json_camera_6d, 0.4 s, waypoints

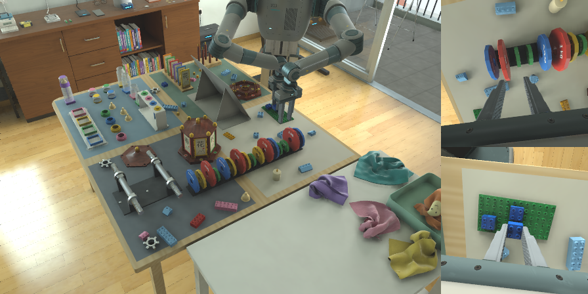R 318 -235 2138, 0 77 64, 48 56 -67, 31. L 316 -137 1839, 0 77 64, -88 30 -37, 41. Base. Camera 2024, 0 -77 -64
{"right": {"position": [0.318, -0.235, 2.138], "rotation": [0.878, -0.308, 0.368, 0.479, 0.562, -0.674], "gripper": 0.031}, "left": {"position": [0.316, -0.137, 1.839], "rotation": [0.481, 0.561, -0.674, -0.877, 0.304, -0.373], "gripper": 0.041}, "base": [0.000, 0.000, 0.000]}

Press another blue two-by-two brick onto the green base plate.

{"right": {"position": [0.316, -0.232, 2.141], "rotation": [0.877, -0.308, 0.369, 0.481, 0.560, -0.674], "gripper": 0.021}, "left": {"position": [0.316, -0.137, 1.839], "rotation": [0.492, 0.556, -0.670, -0.871, 0.313, -0.379], "gripper": 0.041}, "base": [0.000, 0.000, 0.001]}
